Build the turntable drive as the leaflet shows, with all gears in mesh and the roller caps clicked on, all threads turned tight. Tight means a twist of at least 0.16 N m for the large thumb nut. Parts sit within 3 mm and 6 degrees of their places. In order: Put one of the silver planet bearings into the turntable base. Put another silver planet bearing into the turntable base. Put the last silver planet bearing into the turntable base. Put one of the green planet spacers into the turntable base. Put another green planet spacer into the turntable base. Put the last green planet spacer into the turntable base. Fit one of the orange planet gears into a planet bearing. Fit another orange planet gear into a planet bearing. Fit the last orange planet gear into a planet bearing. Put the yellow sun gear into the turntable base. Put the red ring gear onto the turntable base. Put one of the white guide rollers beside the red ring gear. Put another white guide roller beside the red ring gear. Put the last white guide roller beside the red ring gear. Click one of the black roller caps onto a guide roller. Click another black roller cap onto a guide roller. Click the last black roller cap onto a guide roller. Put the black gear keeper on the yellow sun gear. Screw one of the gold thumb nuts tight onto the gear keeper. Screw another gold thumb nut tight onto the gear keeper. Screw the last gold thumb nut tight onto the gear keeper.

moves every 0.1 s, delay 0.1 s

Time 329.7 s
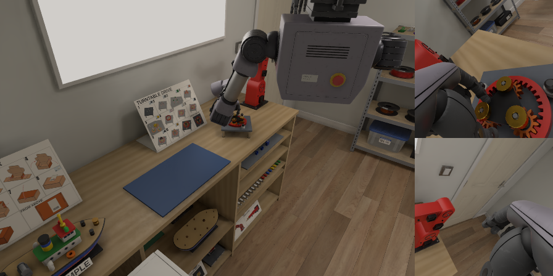C533 R614562639500600500518500598096t515488623i526605624m505606625r484606622l460602603e633576568 L539698615500600501419500441019t514476624i523427626m505457574r489460566l473462560e515647522

L517499520i500501500
L498500520i500498500
L489499522
L488498523t494496500
L480498511t493490499
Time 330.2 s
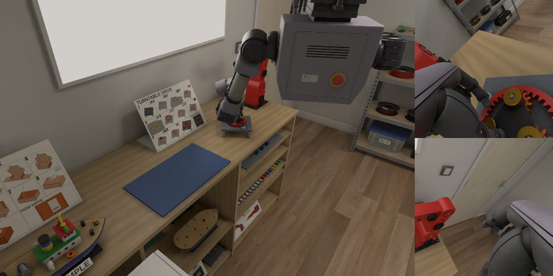C533 R614562639500600500518500598096t515488623i526605624m505606625r484606622l460602603e632576568 L543699621500600499419499441025t521484625i522432625m505457574r489460566l473462560e522647530

L474499493t496489499
L483502480t500497499
L501501480t501500500
L511501478t502502500
L512502476i499507499
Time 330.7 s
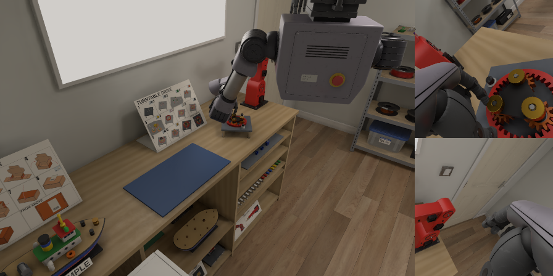C533 R614562640500600500518500598096t515488623i526605624m505606625r484606622l460602603e633576568 L536698620500600501419501441018t514474624i523425626m505457574r489460566l473462560e515646527

L518501491i499509499
L526500510i499507499
L517499520i500501500
L499500520i500499500
L489499522
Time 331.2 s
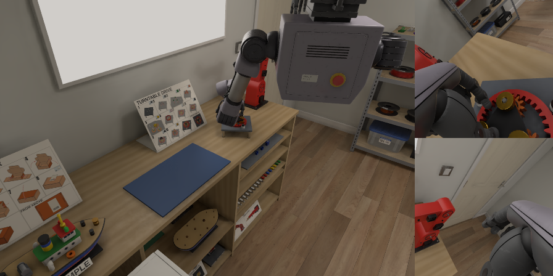C533 R614562639500600500518500598096t515488623i526605624m505606625r484606622l460602603e633576568 L546698618500600500419500441017t516477624i522433625m505457574r489460566l473462560e522649526

L489498523t494496500
L489498512t493490499i500499500
L489499496t495488499
L493502485t499495499
L502501486t501500500
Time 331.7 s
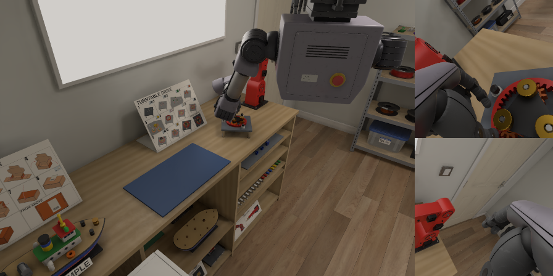C533 R614562639500600500518500598096t515488623i526605624m505606625r484606622l460602603e633576568 L540698624500600500419500441016t514475624i522432625m505457574r489460566l473462560e519646531

L505500492t502502500
hold
Lt501501500
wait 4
L500500499
hold
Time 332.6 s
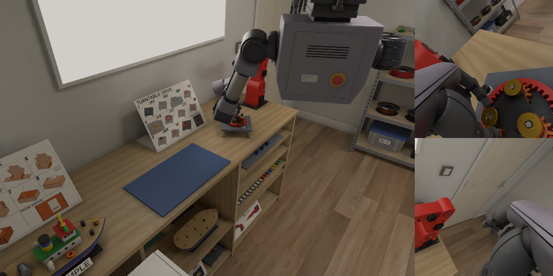C533 R614562639500600500518500598096t515488623i526605624m505606625r484606622l460602603e633576568 L540698620500600500419500441017t515475624i522431625m505457574r489460566l473462560e519647528

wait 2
Lt500499500i500501500
Lt500495500i500504500
hold
Lt500496500i500504500
Lt500501500i500504500
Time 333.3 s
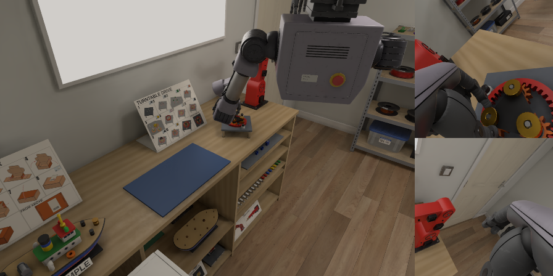C533 R614562639500600500518500598096t515488623i526605624m505606625r484606622l460602603e633576568 L540698620500600500419500441012t515473625i522435626m505457574r489460566l473462560e518647527

Lt501485496i499514496m500500499r500500499l500500499
Lt503469488i498528487m500500497r500500497l500500497
Lt505458479i497537478
L500500501500501500500t505459480m500500497r500500497
L501500501500507500500t507459480i497537478m500500497r500500497l500500498
L501499501500513500500t508460481i497536479m500500497l500500498
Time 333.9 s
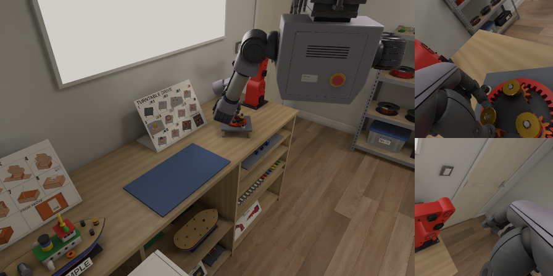C533 R614562639500600500518500598096t515488623i526605624m505606625r484606622l460602603e633576568 L540699620500600500418500442008t513470624i522438625m505457570r489460563l473462557e519647527

L500499501500513500500t508463483i497534482m500500497r500500497l500500498
L500500501500510500500t507466485i498531484m500500497l500500498
L500500501500507500500t506469487i498527487m500500497r500499497l500499498
L501500501500506500500t504472489i498525488m500500497r500499497l500499498
L501500500500506500500t503473490i498524490l500499498
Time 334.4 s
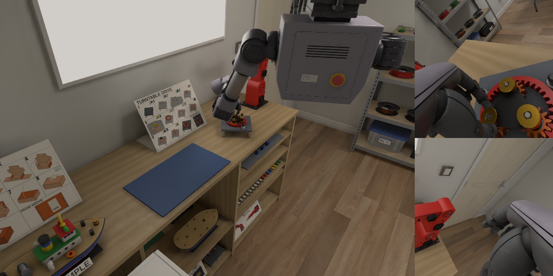C533 R614562639500600500518500598096t515488623i526605624m505606625r484606622l460602603e633576568 L540698620500600500410500457009t515471624i522437625m505456565r488459558l473462554e518646532

L501500500500507499500t502474491i498523491m500499498r500499498l500499498
L501500500500507499500
L501500500500506500500t502475491i498523490m500499499r500499499l500499499
L501500500500506500500
L501500501500507500500
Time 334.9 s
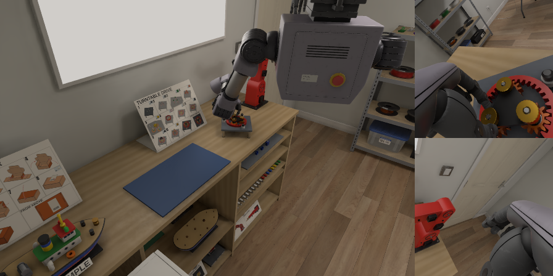C533 R614562639500600500518500598096t515488623i526605624m505606625r484606622l460602603e633576568 L541698620500600500405500467011t516472624i522437625m505455563r488458556l472460551e518645534

L501500501500507500500t502471489i498526488
L501500501500507500500t502469488i498527487
L501500501500511500500i498528487
L501499503500515500500t503468487i498528487
L501499503500517500500t503466486i498529486
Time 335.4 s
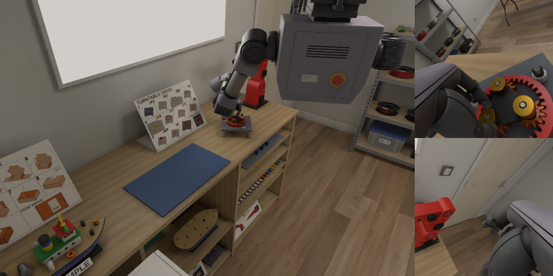C533 R614562639500600500518500598096t515488623i526605624m505606625r484606622l460602603e632576568 L541699619500600500401500483010t516471624i522438625m505455563r488457556l472460551e519643538

L501499503501517500500t502467486
L501499503501513500500
L501500503500509500500t501468487i498528487
L501500503500507500500
L501499502500507500500t502470488i498527487
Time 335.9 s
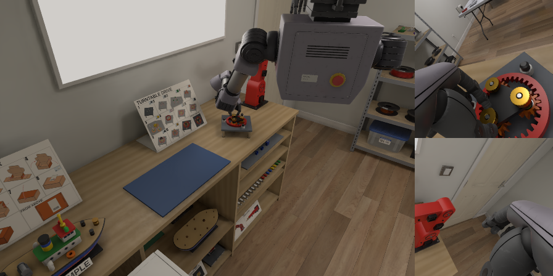C533 R614562639500600500518500598096t515488623i526605624m505606625r484606622l460602603e632576568 L541699620500600500400500506009t515471624i522438625m505455563r488457556l472460551e522641545

L501499501500506500500t502471489i498525488
L501500501500507500500t502473490i498524489
L501500501500511500500
L501499501500515500500i498523490
L501500501500513500500
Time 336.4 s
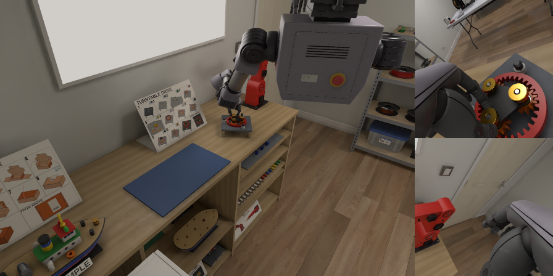C533 R614562639500600500518500598096t515488623i526605624m505606625r484606622l460602603e633576568 L541699620500600500402500521010t515471624i522438625m505455563r488457556l472460551e524639549

L501500500500509500500
L501499500500507501500
L500500500500500500500
hold
hold
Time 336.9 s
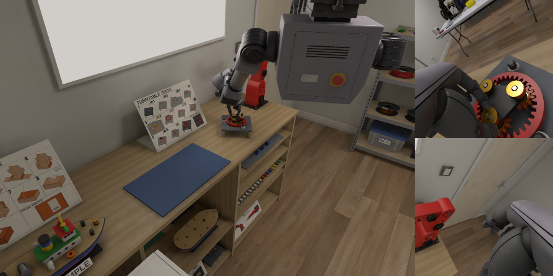C533 R614562639500600500518500598096t515488623i526605624m505606625r484606622l460602603e633576568 L541698620501600500405501530010t516471624i522438625m505455563r488457556l472460551e527637553

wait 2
Lt500473490
Lt500487496i499511496
Lt501500500i500500501
Lt500501500i500499500
hold
Lt499500500i500500499
Lt500501500i500499500
Lt500504500i501497500
Li500497500
Lm500501502r500501502l500501502
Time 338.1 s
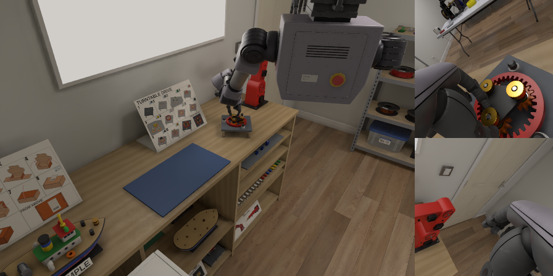C533 R614562639500600500518500598096t515488623i526605624m505606625r484606622l460602603e633576568 L541698620501600500405501531015t516474625i522434625m505455563r488457556l472460551e526637553

Lt499500500m500501506r500501505l500501504
L500495500m500502507r500501506l501502505
L500487500t499500500i500499500m500501507r500501505l500502505
L501481499t500503500i501495500m500500505r500501505l500501504
L504479497t500507500i501492500m500499504r500501504l500500503
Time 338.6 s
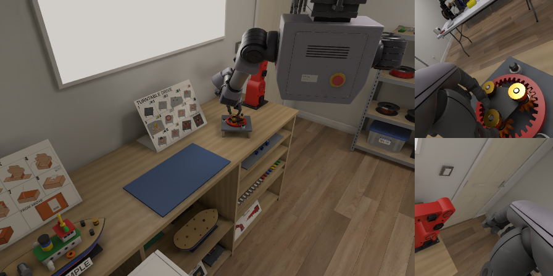C533 R614562639500600500518500598096t515488623i526605624m505606625r484606622l460602603e633576568 L541696620501600500405501531017t515476624i522432625m505457570r488459561l473462556e526637552

L511481494t500509500i501491500
L519484490l500500501
L522484488r500500501
L519484490
L511489494500500501500
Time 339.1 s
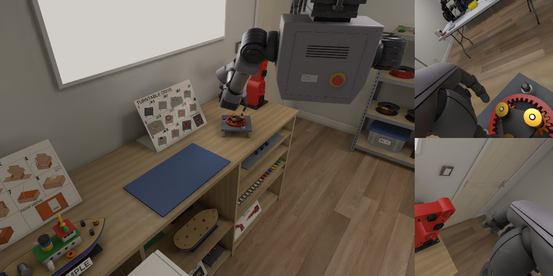C533 R614562639500600500518500598096t515488623i526605624m505606625r484606622l460602603e633576568 L548686616501600501405500531032t515485624i523422625m505456574r489460566l473462559e527641547

L505495497
L501499499499500500500
hold
L500500501
L503498498500497500500
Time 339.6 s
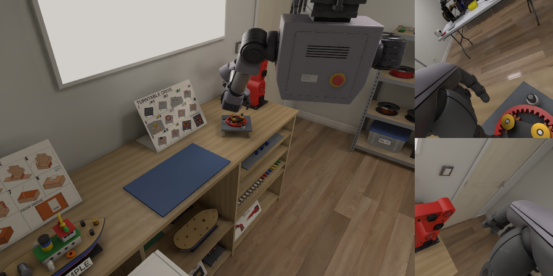C533 R614562639500600500518500598096t515488623i526605624m505606625r484606622l460602603e633576568 L551683614500600500405500530032t515486624i523422625m505456574r489460566l473462559e528642546

L507493494500492500500
L513486489500485500500
L518479485500478500500
L523474481500473499500
L525472479500471499500
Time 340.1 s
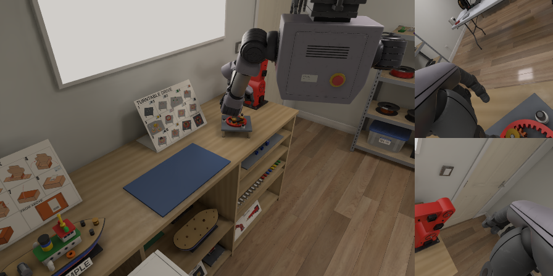C533 R614562639500600500518500598096t515488623i526605624m505606625r484606622l460602603e633576568 L556677610499600500400499510032t515486624i523422625m505456574r489460566l473462559e528646538

L525472480500472499500
L524473481500473500500
L519478484500477500500
L514484488500483500500
L507491494500491500500
